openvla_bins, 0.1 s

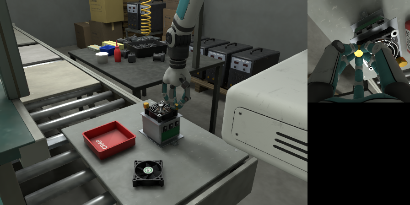R 86 5 939, 1 89 45, -73 -30 62, 14, tips 0 -16 146, 16 -3 147, 8 13 147, -8 12 146, -14 -5 147. Base. Camera 566, -1 -90 -44

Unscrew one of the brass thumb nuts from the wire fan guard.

128 128 128 127 92 110 0 128 127 128 128 128 128 128 128 128 128 128 128 128 128 128 128 128 128
